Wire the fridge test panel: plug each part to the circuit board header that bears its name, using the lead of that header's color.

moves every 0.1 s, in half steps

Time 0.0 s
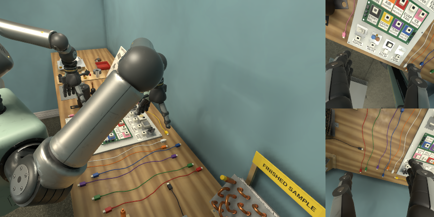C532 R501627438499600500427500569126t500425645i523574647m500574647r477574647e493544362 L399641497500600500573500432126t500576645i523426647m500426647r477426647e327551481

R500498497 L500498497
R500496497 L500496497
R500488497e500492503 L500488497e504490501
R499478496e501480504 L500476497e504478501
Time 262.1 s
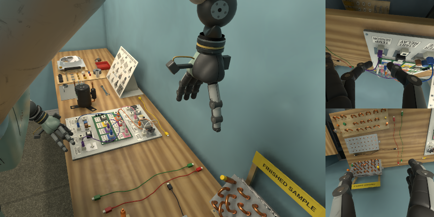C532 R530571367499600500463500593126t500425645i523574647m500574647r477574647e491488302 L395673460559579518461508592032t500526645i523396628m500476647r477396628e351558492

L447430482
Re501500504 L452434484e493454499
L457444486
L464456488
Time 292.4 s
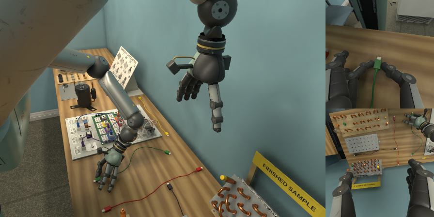C532 R530571367499600500463500593126t500425645i523574647m500574647r477574647e490488302 L441697418446572457445509583013t500511642i523422645m500480649r477419644e437588472

Lt500508501i500493497m500495499r500497498
Lt500514502i500485492m500494498r500490495
Lt500511502i500484490m500496499r500487492
Li500487491m500499499r500485490
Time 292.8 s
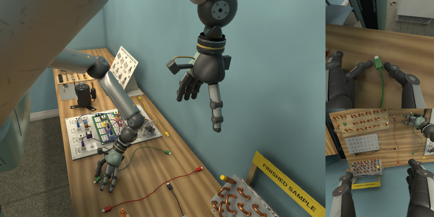C532 R530571367499600500463500593126t500425645i523574647m500574647r477574647e490488302 L441697418446572458445508583027t500520643i523410639m500475647r477410639e437588472

Lt500507502i500489492r500486489
Lt500507502m500501500r500491493
Lt500507502i500495496m500501500
Lt500507502i500498498
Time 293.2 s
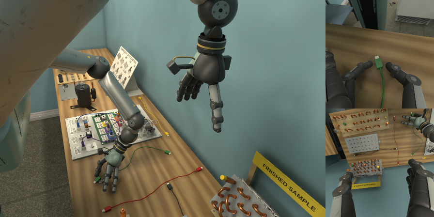C532 R530571367499600500463500593126t500425645i523574647m500574647r477574647e490488301 L441697418445572458445507583029t500523644i523399631m500476647r477397629e437588472

Lt500507502
Lt500507502i500499499
L499490501t500507502
L497476503
L497462500t500501500
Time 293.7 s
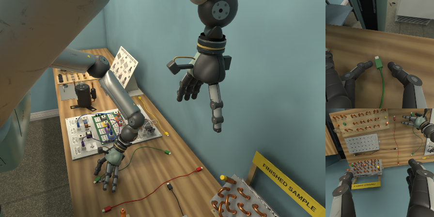C532 R530571367499600500463500593126t500425645i523574647m500574647r477574647e490488302 L441695418445572458445507583035t500529646i523398629m500476647r477397629e437586473

L496458499t500497499
L499464499
L499474499t500497499
L499482499
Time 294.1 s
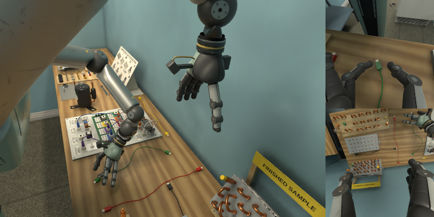C532 R530571367499600500463500593126t500425645i523574647m500574647r477574647e490488302 L441688419445573458445507583033t500527645i523398629m500476647r477397629e435583476

L499488499
hold
hold
L499498499
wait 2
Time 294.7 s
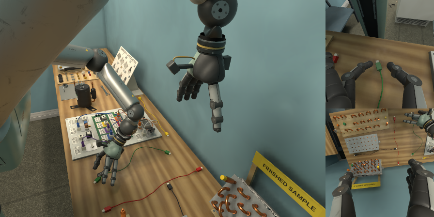C532 R530571367499600500463500593126t500425645i523574647m500574647r477574647e490488302 L441686419445572458445507583032t500526645i523398629m500476647r477397629e435582477

hold
hold
hold
L497500500
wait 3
L500506500499488501500
L500512500496476504500
L499516501493468507500
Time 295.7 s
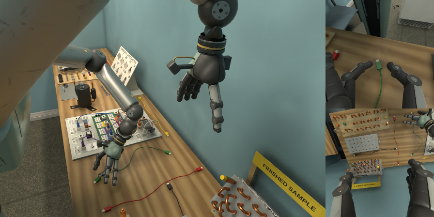C532 R530571367499600500463500593126t500425645i523574647m500574647r477574647e490488302 L441688419448571452438507578032t500526645i523398629m500476647r477397629e432583478

L497518500493464507500
L497522500493464507500
L497526500494466506500
L500528500496474504500
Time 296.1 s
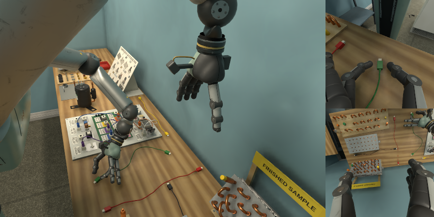C532 R530571367499600500463500593126t500425645i523574647m500574647r477574647e490488301 L441693419459566437420507559032t500526645i523398629m500476647r477397629e423588481

L499528499497484503500
L500522497
L499516499
L500508497
